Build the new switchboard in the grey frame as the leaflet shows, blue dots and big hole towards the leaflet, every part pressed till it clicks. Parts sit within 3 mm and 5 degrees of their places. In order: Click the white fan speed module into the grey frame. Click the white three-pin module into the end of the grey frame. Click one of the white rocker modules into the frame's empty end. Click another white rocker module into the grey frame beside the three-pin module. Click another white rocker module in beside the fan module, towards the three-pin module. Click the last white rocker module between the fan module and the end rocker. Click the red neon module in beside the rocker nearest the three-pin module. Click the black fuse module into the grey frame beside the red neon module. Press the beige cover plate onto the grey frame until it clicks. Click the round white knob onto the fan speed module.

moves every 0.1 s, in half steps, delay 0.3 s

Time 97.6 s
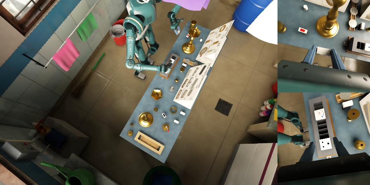C572 R549891439526585546587500451056e460836425 L582877535544586476452500412044e599801604

B497481518
B496478521
B496475523
B496473526
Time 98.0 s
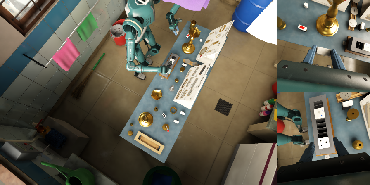C572 R549891437523585547590500456056e462837417 L578877533546586478456500410044e591801604

B496471527
B495469530
B495467531
B495465532
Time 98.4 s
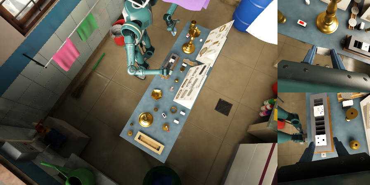C572 R551891432520585549593500463056e465837406 L572877531547586481463500407044e579801602

B495464533
B495464534
B494462536
B494461537
